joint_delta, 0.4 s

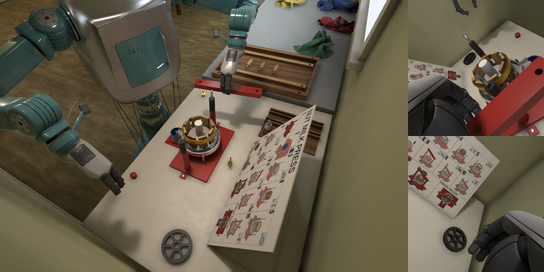R joints 66 72 -54 108 68 -65 25, 523 -360 997, 0 0 -100, 98 17 0, 33, tips 15 23 125, 21 71 125, 4 71 125. L joints 63 50 -55 118 74 -69 0, 452 142 967, 0 0 -100, -51 86 0, 31, tips 15 -24 124, 21 -70 125, 4 -70 125. Torso joints 301. Base. Camera 891 -335 1482, -50 39 -78, 67 74 -6

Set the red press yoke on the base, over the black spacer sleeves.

R500500500500500501500501t500499500i500500500m500500500 L619402500537413350802485t501483496i500511497m500507498
